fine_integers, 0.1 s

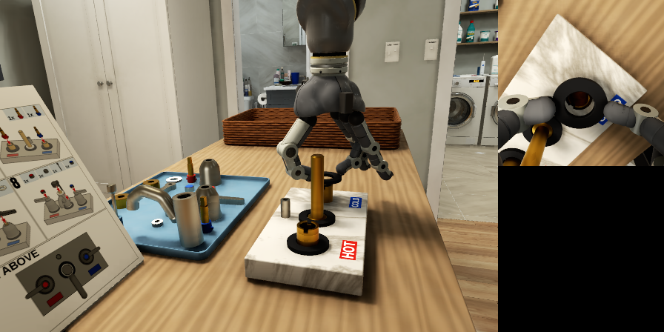R 468 -56 921, 3 -4 -100, -74 -67 0, 46, tips 0 -37 159, 30 101 173, 0 32 160, -30 105 172. Base. Camera 327 537 1117, 43 -86 -28, -90 -43 -5
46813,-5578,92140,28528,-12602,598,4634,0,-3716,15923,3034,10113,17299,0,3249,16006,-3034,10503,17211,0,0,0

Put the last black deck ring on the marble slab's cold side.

46942,-5569,91878,28527,-12580,582,3123,0,-3316,15723,3034,10077,17318,0,2849,15906,-3034,11088,16760,11,0,0
